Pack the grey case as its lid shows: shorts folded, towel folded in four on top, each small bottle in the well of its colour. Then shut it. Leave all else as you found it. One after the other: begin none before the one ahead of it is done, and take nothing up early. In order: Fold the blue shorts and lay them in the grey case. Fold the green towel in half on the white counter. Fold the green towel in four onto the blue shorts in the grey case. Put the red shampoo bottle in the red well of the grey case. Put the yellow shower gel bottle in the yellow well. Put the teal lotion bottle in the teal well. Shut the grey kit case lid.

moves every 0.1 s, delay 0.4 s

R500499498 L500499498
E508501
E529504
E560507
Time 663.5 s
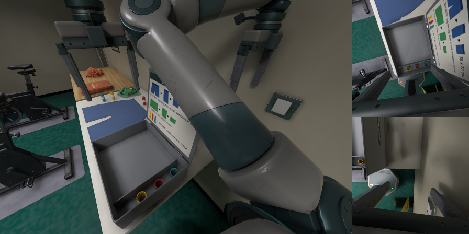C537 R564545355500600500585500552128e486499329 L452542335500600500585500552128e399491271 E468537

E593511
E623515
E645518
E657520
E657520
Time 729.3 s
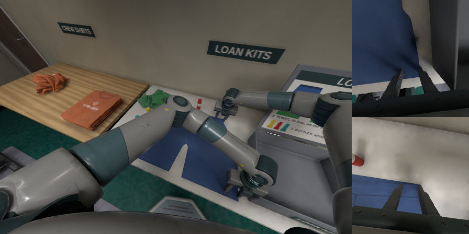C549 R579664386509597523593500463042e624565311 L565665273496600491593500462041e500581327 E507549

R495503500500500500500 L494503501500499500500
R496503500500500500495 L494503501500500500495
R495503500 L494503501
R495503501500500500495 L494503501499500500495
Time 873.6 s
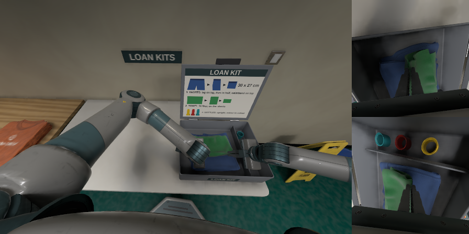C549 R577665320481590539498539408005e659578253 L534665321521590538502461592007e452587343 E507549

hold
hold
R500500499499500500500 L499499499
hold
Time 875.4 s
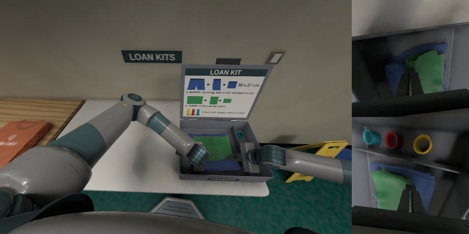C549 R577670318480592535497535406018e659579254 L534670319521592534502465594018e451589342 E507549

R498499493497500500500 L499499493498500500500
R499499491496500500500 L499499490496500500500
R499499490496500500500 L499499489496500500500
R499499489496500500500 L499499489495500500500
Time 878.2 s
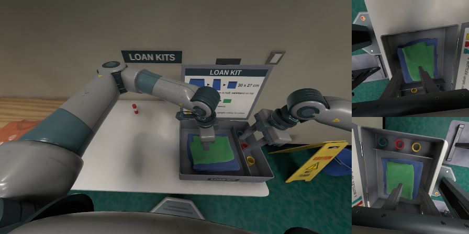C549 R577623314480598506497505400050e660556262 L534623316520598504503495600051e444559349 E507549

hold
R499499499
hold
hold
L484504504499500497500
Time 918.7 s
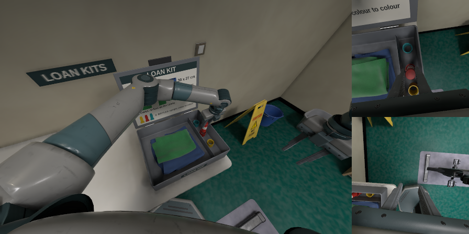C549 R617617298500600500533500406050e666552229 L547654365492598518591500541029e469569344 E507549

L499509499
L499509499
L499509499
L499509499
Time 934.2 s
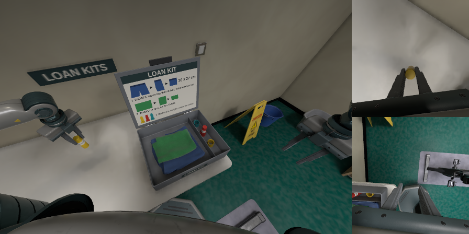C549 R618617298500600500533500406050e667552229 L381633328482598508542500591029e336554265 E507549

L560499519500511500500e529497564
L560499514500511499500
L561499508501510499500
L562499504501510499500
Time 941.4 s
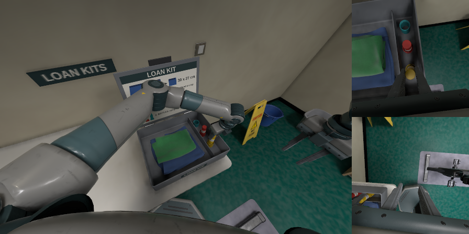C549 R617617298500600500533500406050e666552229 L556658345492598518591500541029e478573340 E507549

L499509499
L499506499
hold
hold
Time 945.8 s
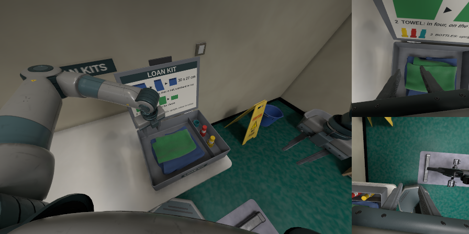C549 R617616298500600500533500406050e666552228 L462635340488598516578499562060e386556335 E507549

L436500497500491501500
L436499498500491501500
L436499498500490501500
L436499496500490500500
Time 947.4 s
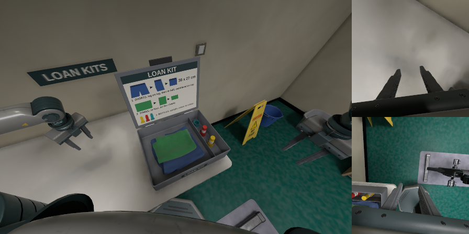C549 R618617298500600500533500406050e667553229 L377637323482598508538500592060e334554255 E507549

L440502471500488501500
L441502470500488501500
L448504465500489501500
L455507458500490501500e509497455
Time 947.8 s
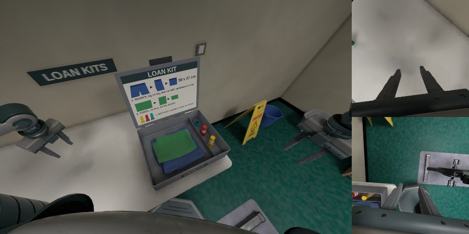C549 R618616299500600500533500406050e667553229 L356637314482598505525500597060e334554235 E507549

L461510453500490501500e512501454
L463510452500490501500
L464510453500490500500
L463511452500491500500e515497462
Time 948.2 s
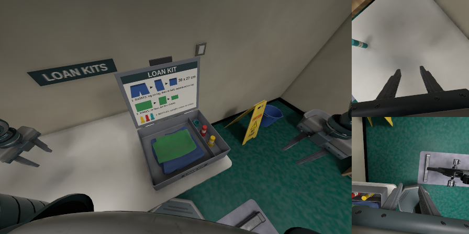C549 R618617299500600500533500406050e667553229 L338639302481598502512500599060e336553219 E507549

L463511452500491500500e515500464
L463510452500490501500e515501465
L464510452500490501500e514501470
L464511452500490501500e514500472
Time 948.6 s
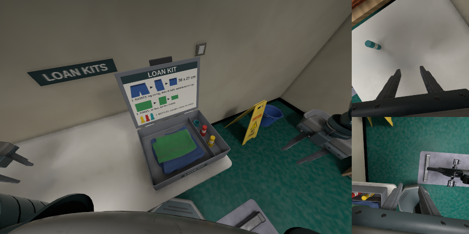C549 R618617299500600500533500406050e667553230 L325643287481598500500500600060e340553205 E507549

L463511452500491500500e513500475
L463511452500491500500e512503479
L463510452500490500500e511503481
L466510455500491501500e509504485
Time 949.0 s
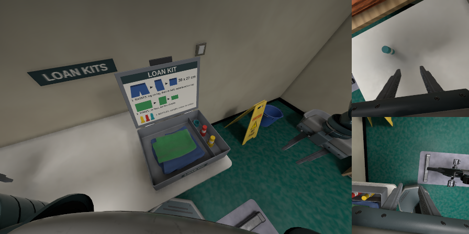C549 R618616299500600500533500406050e667553230 L312647270480598498488500599060e345553194 E507549

L476507467500494501500e506502490
L488503483500497501500e504502494
hold
hold
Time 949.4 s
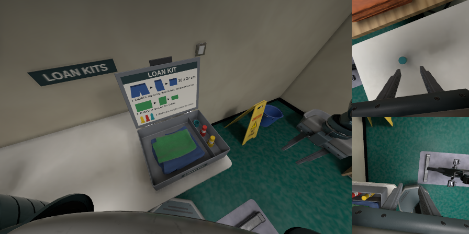C549 R618617299500600500533500406050e667553230 L299651254481598496477500597060e349554187 E507549

hold
hold
hold
L501499500
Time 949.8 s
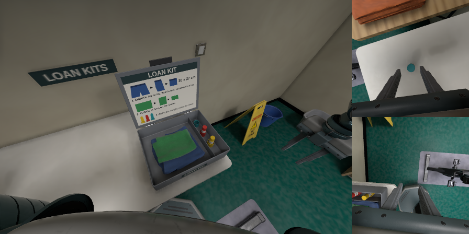C549 R618617299500600500533500406050e667553230 L296653250481598495475500597060e350555186 E507549

L501499501
hold
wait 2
L499508499500500500497
L497517499500500500495
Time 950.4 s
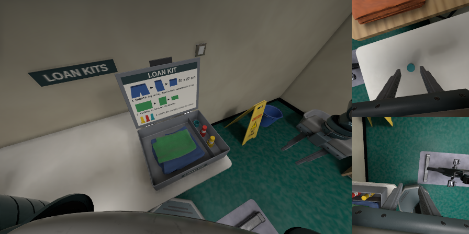C549 R618617299500600500533500406050e667553230 L296653251481598495475500597060e350555186 E507549

L496524499500500500497
L495525499500500500495e497513506
L494525499e496514508
L495524499e496514508
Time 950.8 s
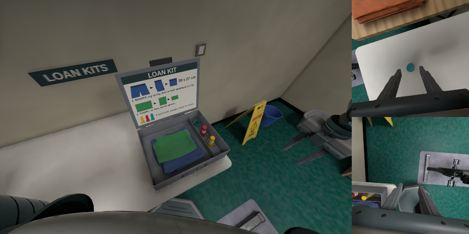C549 R618617299500600500533500406050e667553230 L296655251481598495475500597055e349556187 E507549

L497516499e497509506
hold
L500501499
hold
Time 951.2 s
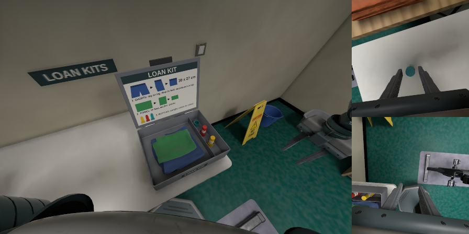C549 R618617299500600500533500406050e667553230 L294663250481598495475500597050e348560190 E507549

hold
L500499499500500500495
hold
hold
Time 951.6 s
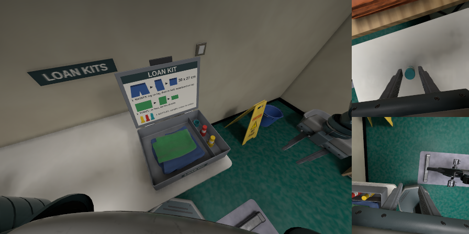C549 R618616299500600500533500406050e667553230 L294665250481598495475500597050e348561190 E507549

L500499500500500500495
hold
L500499500500500500495
hold
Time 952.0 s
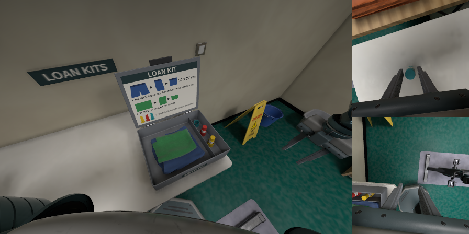C549 R618616299500600500533500406050e667553230 L294665250481598495475500597045e348561190 E507549

L501500499500500500495
hold
L501500499500500500495
L500499500
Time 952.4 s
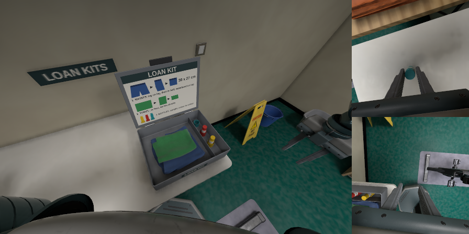C549 R618616299500600500533500406050e667553230 L294665250481598495475500597035e347561190 E507549

L500499500500500500495
L500499500500500500504
hold
hold
L500492499
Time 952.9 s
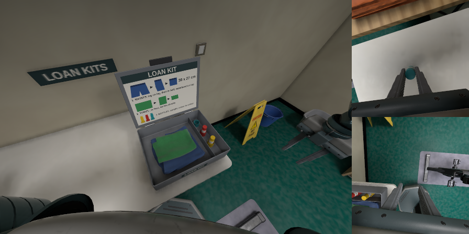C549 R618616299500600500533500406050e667553230 L294665250481598495475500597029e347561190 E507549

L500486499
L500480499
L502478501e503491494
L508474508500505500500e503490494
L515470516500509500500
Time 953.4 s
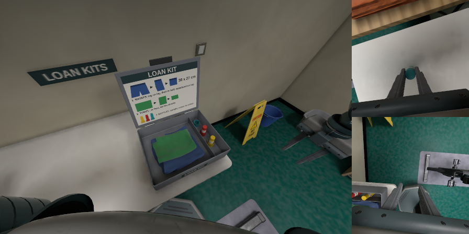C549 R618616299500600500533500406050e667553230 L294664250481598495475500597029e348559190 E507549

L520467523500513500500
L521466525500513500500
L522466525500514500500e500485500
L523467526500514499500e499489502
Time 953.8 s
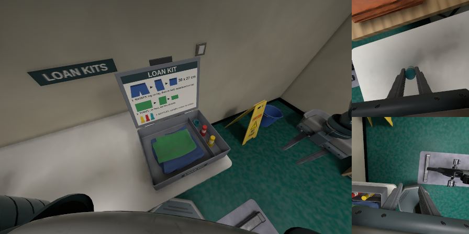C549 R618616299500600500533500406050e667553230 L294658251481598495476500597029e348557188 E507549

L527474533500511499500e495494509
L531483542500508499500e489496519
L535490549500506500500e485500528
L536492551500506500500e484501531
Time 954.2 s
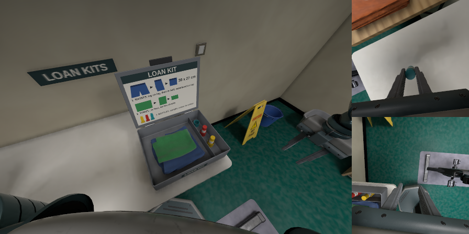C549 R618617299500600500533500406050e667553230 L301646259480598498491500600029e348551188 E507549

Re500500500 L537493551500506500500e484502535
L537492550501506500500e484502537
L537491550501506499500e484501543
L537492550500505499500e484503546
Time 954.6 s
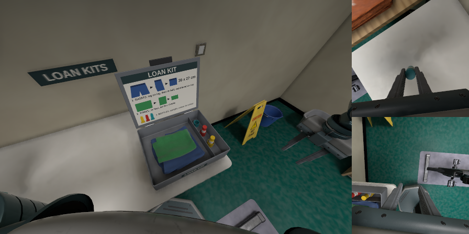C549 R618616299500600500533500406050e667553230 L313639275480598500503500600029e344550196 E507549

L537492550500505499500e485505548
L537492551500506500500e488506550
L537492550501506500500
L538492548501506500500
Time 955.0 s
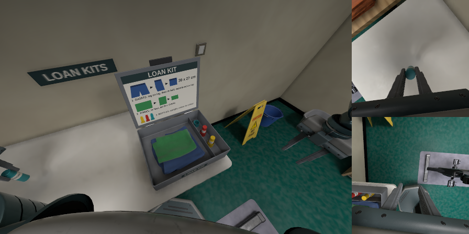C549 R618617299500600500533500406050e667553230 L325637292480598502510500599029e338550210 E507549

L544494539501507500500
L551496530500509500500
L557498522500511500500
L559499520500511500500
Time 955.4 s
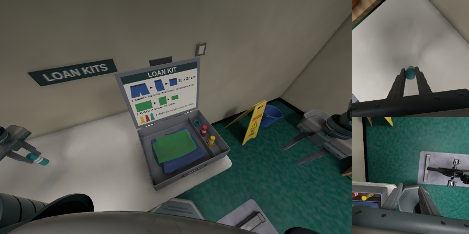C549 R618617299500600500533500406050e667552230 L336635307480598503516500599029e335552223 E507549

L560499519501511499500
L560499519500511499500
L560499519500511499500
L559499519500511499500
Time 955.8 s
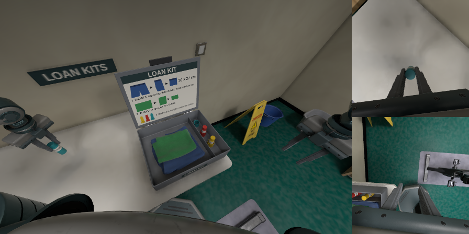C549 R618617298500600500533500406050e667552229 L355633320480598505527500596029e333552242 E507549

L559499520500510499500
L559499519500510500500
L559499519500511500500e518504564
L560499519500511500500e522501565
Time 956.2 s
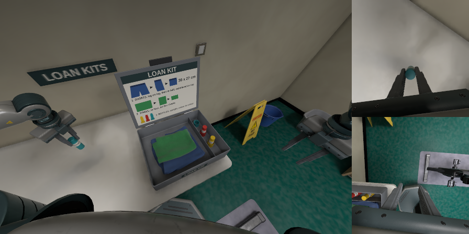C549 R618617298500600500533500406050e667552229 L376633327482598508540500592029e335553260 E507549

L559499520500511499500
L560499519500511499500
L560499514500511499500
L561499508501510500500
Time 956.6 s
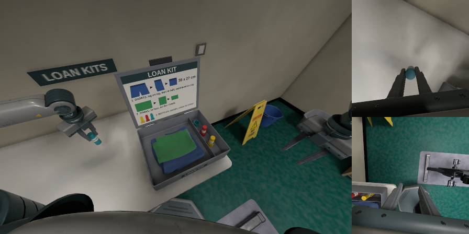C549 R618617298500600500533500406050e667552229 L396633334483598510551500586029e340555281 E507549

L562499503501510500500
L562499502500509500500
L563499502500510499500e547504553
L562499503500509499500e552502551
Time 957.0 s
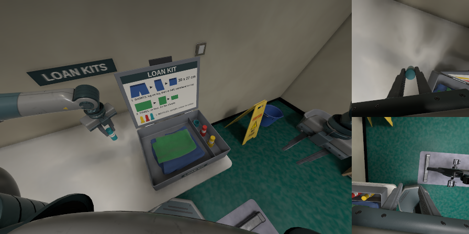C549 R618616298500600500533500406050e667552229 L417633340484598512561500579029e351556301 E507549

L562499503500510499500e552501547
L562499503500510499500e555502544
L562499502500510499500
L562499502500509500500
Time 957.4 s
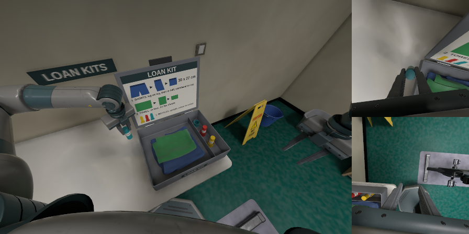C549 R618616298500600500533500406050e667552229 L435633341485598514569500573029e362558316 E507549

L561498502500509500500
L561499503500509500500
L561499503501510499500
L561499505501510499500
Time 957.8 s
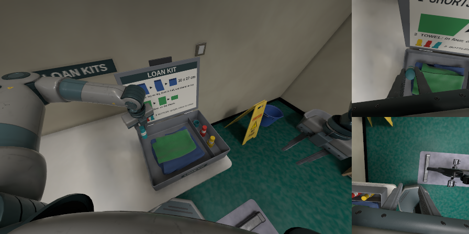C549 R618617298500600500533500406050e666552229 L460633342488598515578500563029e386559334 E507549

L556499516501508499500
L551499530500506499500e548496513
L547500540500504499500
L546499545501503499500
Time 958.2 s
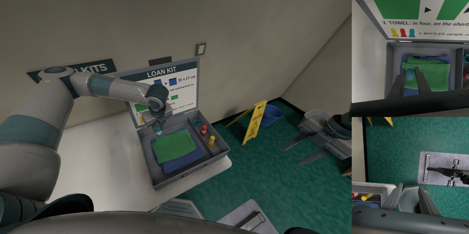C549 R617617298500600500533500406050e666552228 L481633343489598517584501554029e407560344 E507549

L545499545501503499500
L545499545501504499500
L545499545501504499500
L545499545501504499500
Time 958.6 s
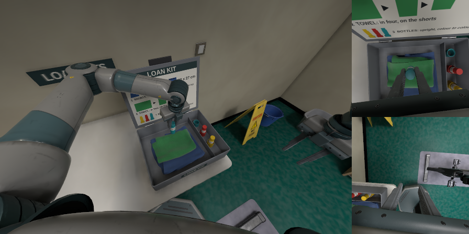C549 R617616298500600500533500406050e666552229 L499632353490598517588501548029e423558348 E507549

L545499546501503499500
L542499543502503499500
L529499530
L514498515
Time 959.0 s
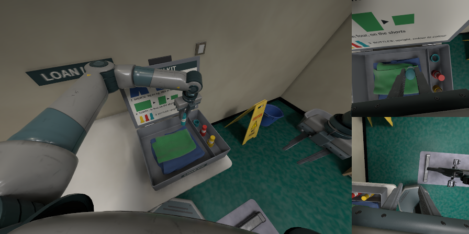C549 R617616298500600500533500406050e666552229 L515633368491598517590501544029e439558349 E507549

hold
L498498500
L498499500500500500500
hold
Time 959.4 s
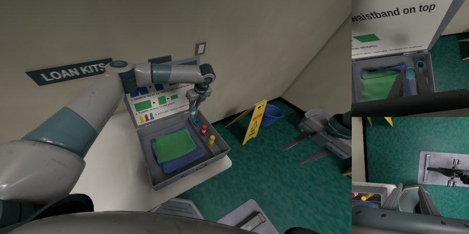C549 R617616298500600500533500406050e666552228 L528633381492598518591500542029e451558348 E507549

hold
L508505503
L516511507
L523516510
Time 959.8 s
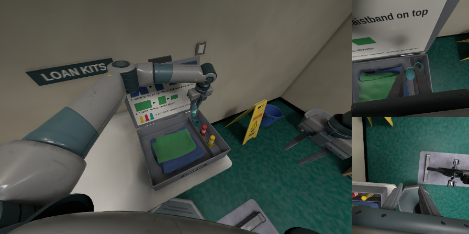C549 R617616298500600500533500406050e666552229 L529632382492598519591499541029e452558348 E507549

L524517510
L517519507
L507522503
L500525500
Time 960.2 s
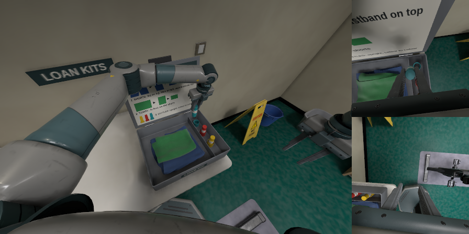C549 R617616298500600500533500406050e666552229 L531634383492598518591500541029e455559348 E507549

L498526500
L498525500
L500524499
L500516498
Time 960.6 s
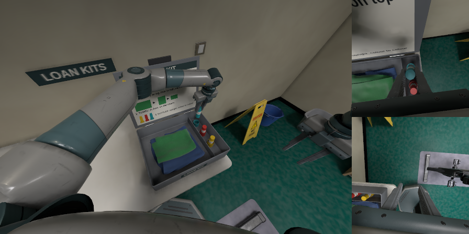C549 R617616298500600500533500406050e665552229 L538642386492598518591500542029e463565346 E507549

hold
hold
L498499499
hold
